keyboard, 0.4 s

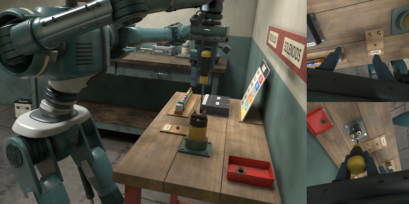R 172 150 909, 1 100 1, -90 0 44, 29. L 189 245 1086, -1 100 1, -63 0 -78, 74. Base. Camera 428, 2 30 96, 100 -6 0

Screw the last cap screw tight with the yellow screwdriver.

R> a3 f1 w1 q50 x29
